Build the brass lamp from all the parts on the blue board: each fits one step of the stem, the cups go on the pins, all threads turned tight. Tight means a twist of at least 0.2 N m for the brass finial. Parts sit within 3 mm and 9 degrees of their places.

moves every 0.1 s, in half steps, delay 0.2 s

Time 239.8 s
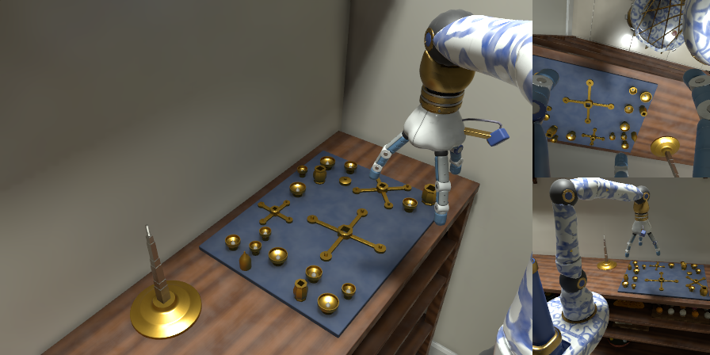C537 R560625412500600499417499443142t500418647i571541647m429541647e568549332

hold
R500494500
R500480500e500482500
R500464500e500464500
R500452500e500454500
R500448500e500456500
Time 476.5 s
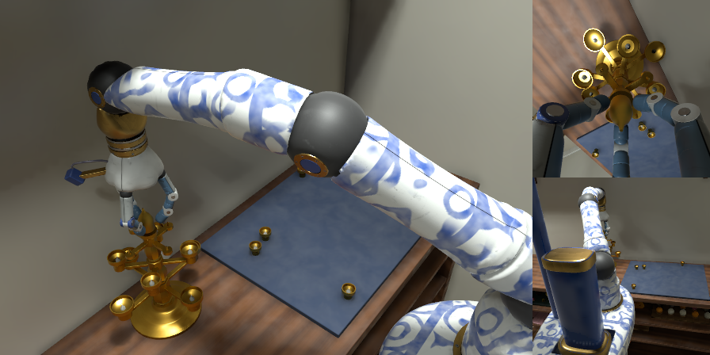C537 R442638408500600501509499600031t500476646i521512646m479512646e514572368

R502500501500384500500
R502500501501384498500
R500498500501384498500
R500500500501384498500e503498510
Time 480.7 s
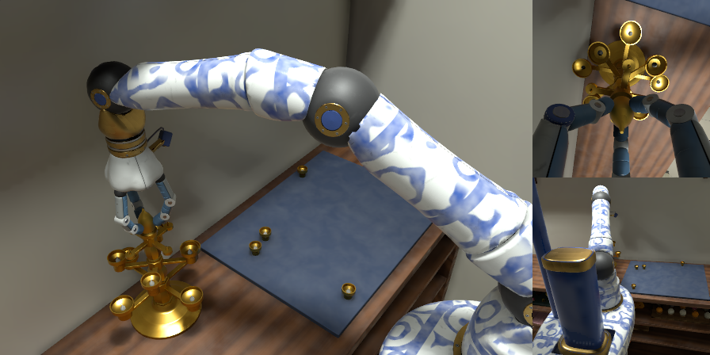C537 R442638408500600500548500412021t500482646i517509646m484509646e519571382

R503500500500614500500m516491491
R503500500500614500500
R501498498500614500500
R501498498500616500500
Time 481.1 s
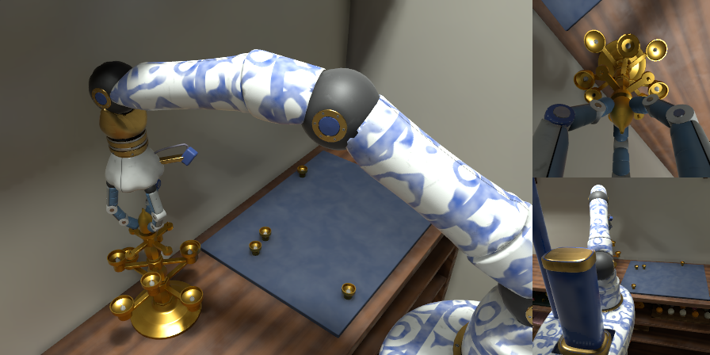C537 R442639408500600500466500406021t500483646i516510646m484509646e518570379

R501498498499616502500
R501498498499614502500
R501498498499614502500
R501498498500614500500
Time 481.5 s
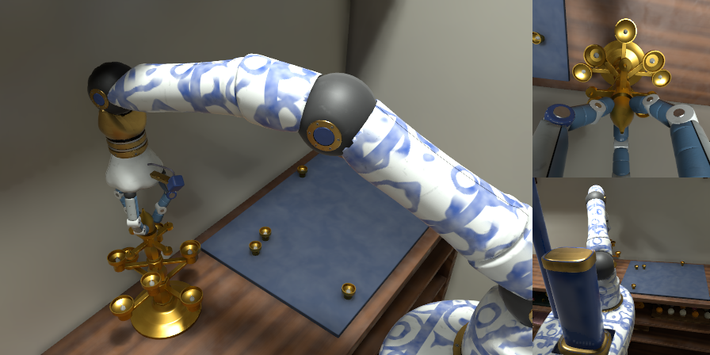C537 R443639408500600500407500463021t500482646i516509646m484509646e517570376

R501498498500614500500
R498498499499616502500
R498498499500616503500
R498498499502614501500
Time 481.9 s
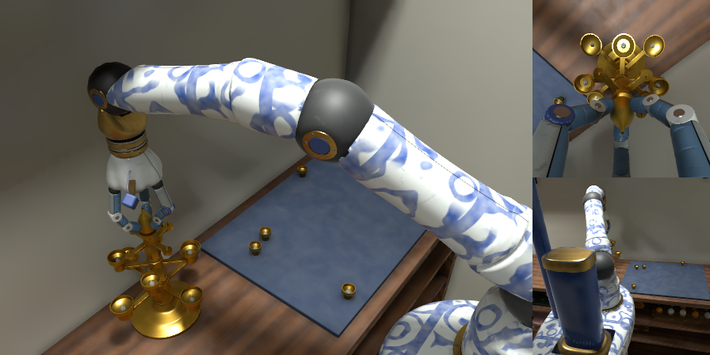C537 R443639408500600500410500544021t500483646i516510646m484509646e516571373

R500498500500614500500e489508480
R500498500499614502500
R500498500499614502500
R500498500500616503500
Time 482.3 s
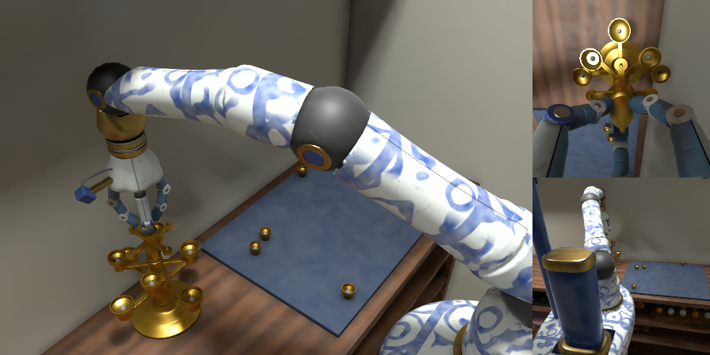C537 R442639408500600500474500596021t500482646i516509646m484509646e514572370

R499498502502616501500
R499498502500614500500
R499498502499614502500
R500498500499616502500
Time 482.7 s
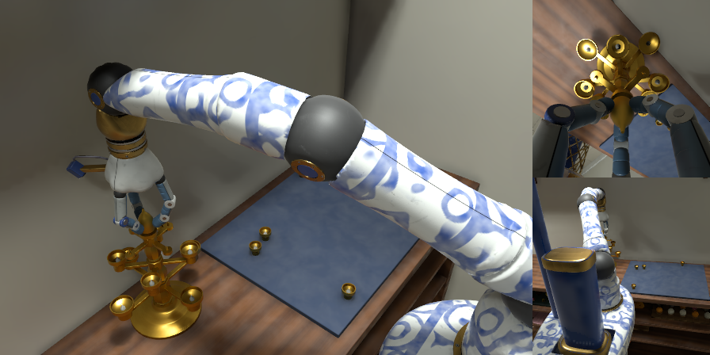C537 R442639408500600500555500584021t500482646i517509646m484509646e513573367

R500498500500616500500
R500498503500614500500
R502498501502588501500
R502498501502546501500
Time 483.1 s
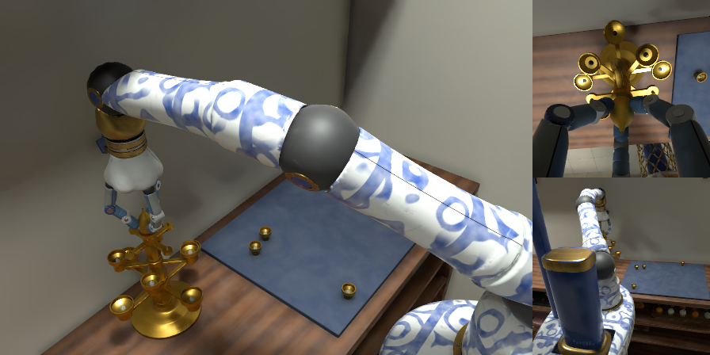C537 R442639408500600499599500515021t500482646i516509646m484509646e511575365

hold
hold
hold
R502498501500508500500t500506497i492496496m508496496
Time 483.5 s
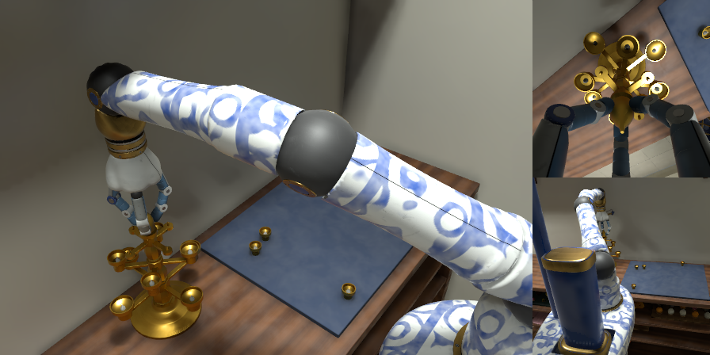C537 R442639408500600500597500474021t500482646i516509646m484509646e511575364

Rt500499500i500499500m501500500
R502500501498466499500i501500500m499500500
R500500500498416499500t500499500i501501500m499501500
R500500500500390497500t500498500i502501500m499502500e503500507
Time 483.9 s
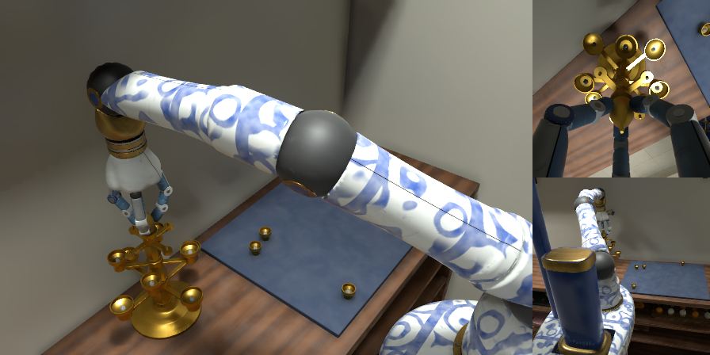C537 R442639408500600500596500471022t500482646i517509646m483509646e511575363

R500498500500384500500t500498500i503502500m499502500
R500500500500382500500t500497500m498502500
R500500500500382500500
R501498498500384500500t500498500i501501500m498501500
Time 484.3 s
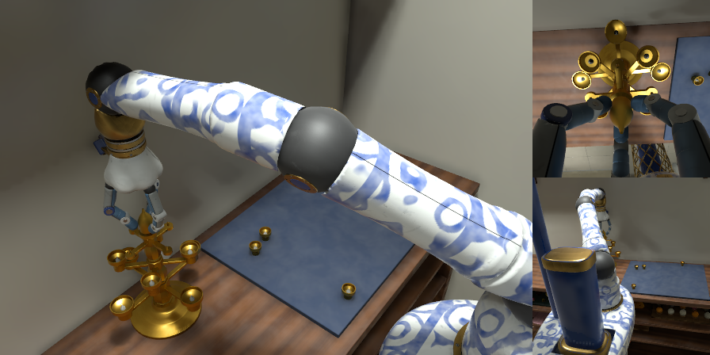C537 R442639408500600500592500540027t500479646i519511646m481511647e511575366

R501498498500384500500t500498500i501501500
R502500501500384500500
R500500500498384499500
R501500498500384497500
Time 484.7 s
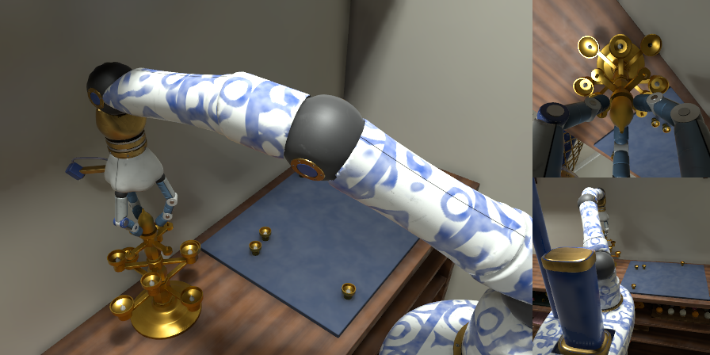C537 R442639408500600500529500596032t500476646i521512646m479512647e513573368

R501500498501382498500
R502498501500384500500
R502498501500384500500
R500500503500384500500
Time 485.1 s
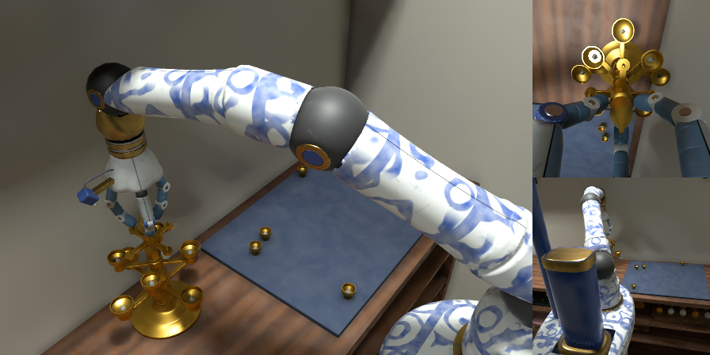C537 R442639408500600500447500585033t500475646i521513646m479512647e515571371

R500500500500384500500e503500510
R500500500500384497500
R500500500500382497500
R500500503500384500500
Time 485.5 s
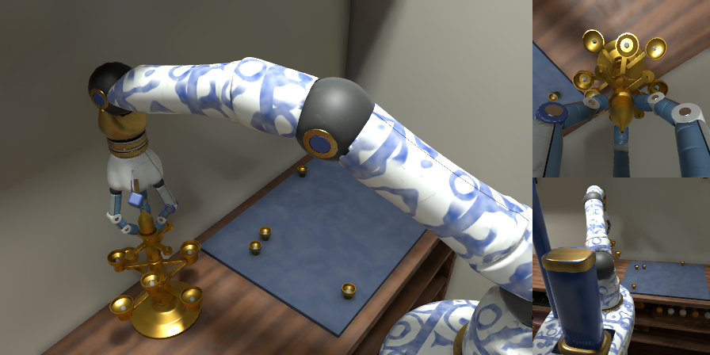C537 R442639408500600500401500516033t500475646i521513646m479512647e516571374

R500498500500384500500
R500498500500384500500
R500500500500384500500
R500500500500384500500
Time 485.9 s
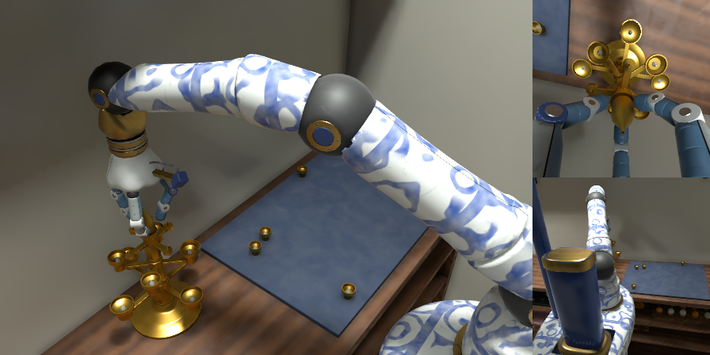C537 R442639408500600500424500436033t500475646i521513646m479512647e517571377

R500500500500384500500
R500500500500382500500
R499500502500382500500
R500500500500384500500
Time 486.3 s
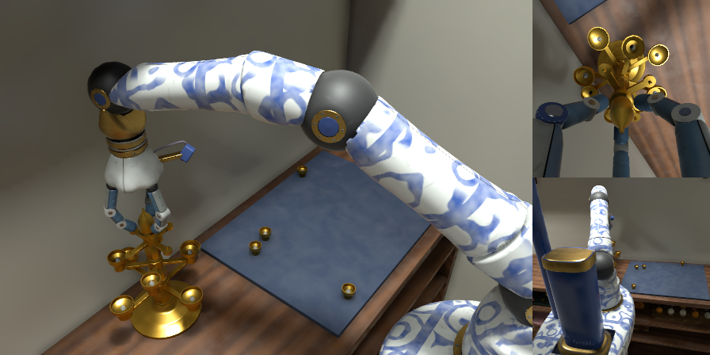C537 R442639408500600499498499400033t500475646i521513647m479512647e518571380

R500500500500392500500
R501500498500432500500
R500498500502474501500
hold
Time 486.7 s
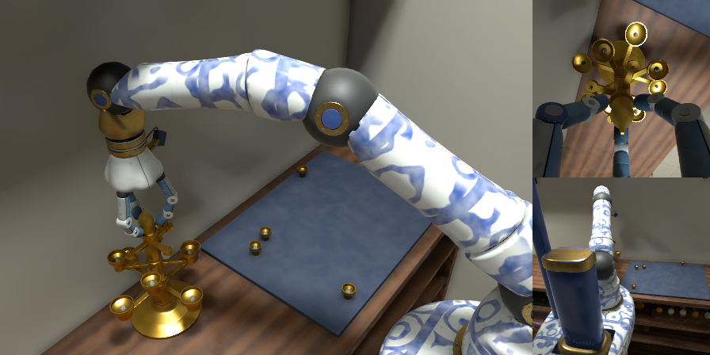C537 R442639408500600499573499432033t500475646i521513646m479512647e519572384

R500500500500500500500
hold
hold
Rt500502500i498498500m503499500
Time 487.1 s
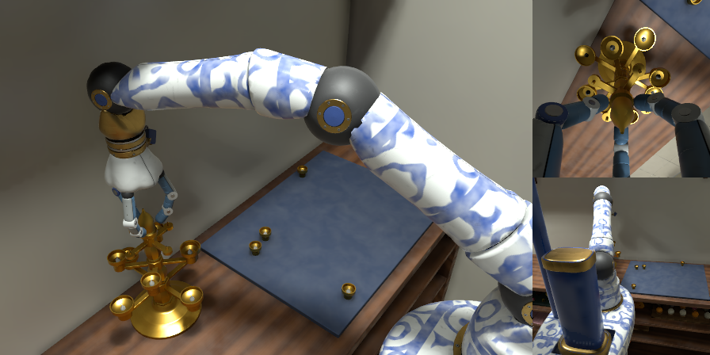C537 R442639408500600500581500441033t500475646i521513646m479512647e520572384

Rt500504500i496497500m505497500
hold
Rt500504500i496498500m505497500
Rt500504500i496498500m501500499
Rt500504500i499500500m500500499
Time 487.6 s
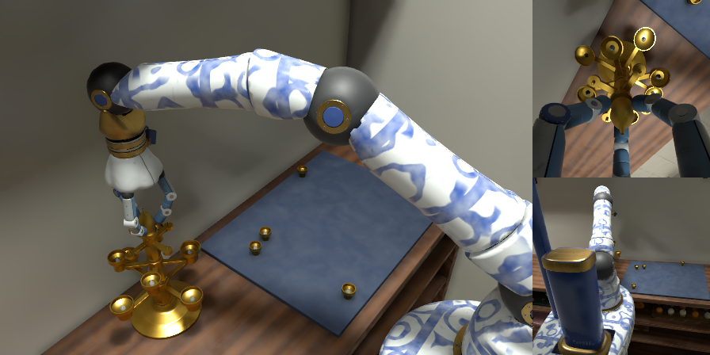C537 R442639408500600500581500441026t500479646i518510647m482510647e520572384

Rt500500501i499499499m502499499
Rt500504498i493496496m509495496
Rt500508496i488493494m514492494
Ri487493494m514492494
R500498500500508500500t500508496
R500498500500548500500
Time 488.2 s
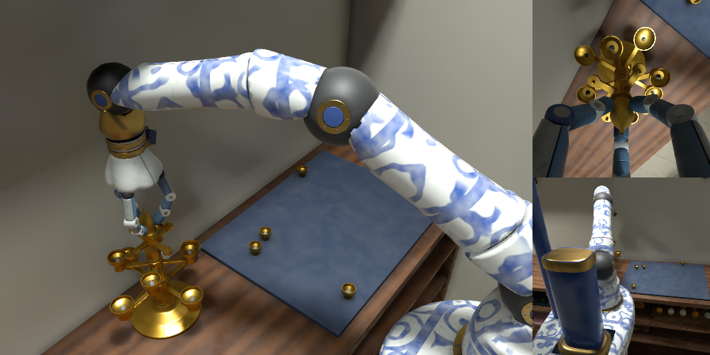C537 R442639408500600500581500441022t500482646i517509646m483510646e520572384

R502498501500590500500i487494494m514492493
R502498501502610501500t500509496i486494493
R502498501502614501500t500511495i484493492m515491492
R503498500500616500500i483493491m517490490e493496478
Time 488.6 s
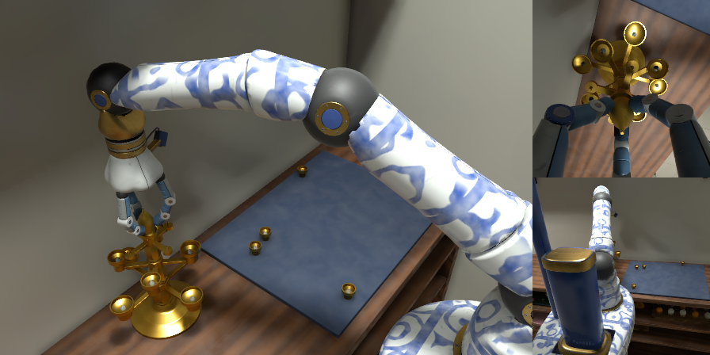C537 R442639408500600499557499418021t500482646i517508646m484510647e519572383

R503498500499616502500
R501498498500616500500m517490491
R503498500500614500500t500512494
R501498498500614500500
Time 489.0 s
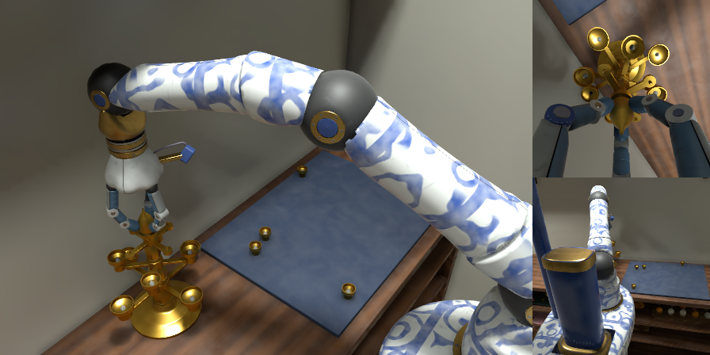C537 R442639408500600500476500403020t500482646i516508646m484509646e518570379

R501498498500616500500
R501498498500616500500
R501498498502614501500
R501498498500614503500
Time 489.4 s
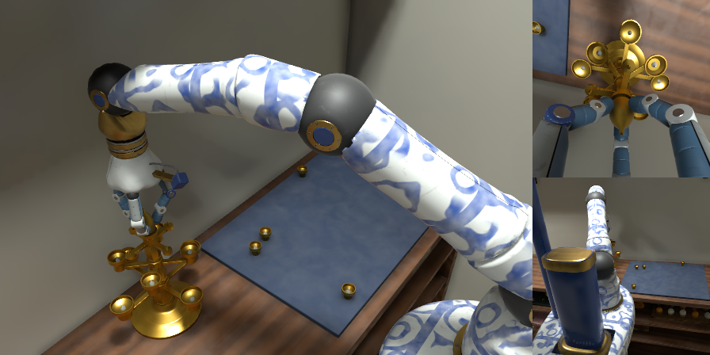C537 R442639408500600500412500453020t500482646i516508646m484509647e517571376

R501498498499616502500
R498498499500616500500
R498498499500616500500
R498496499499614502500i483494492
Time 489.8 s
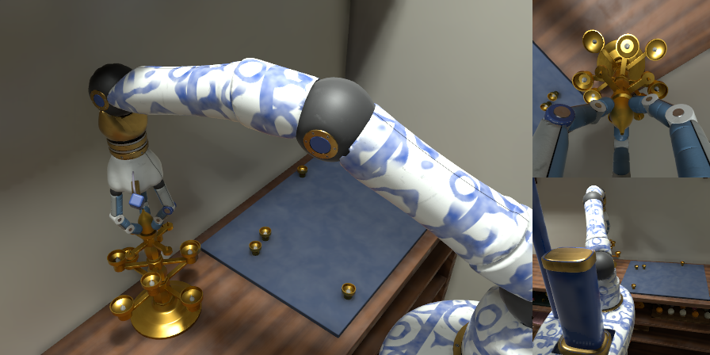C537 R443639408500600500406500535020t500483646i516509646m484510647e516570373

R498498499499614502500
R500498500500616500500
R500498500500616500500e489510480
R500498500502616501500
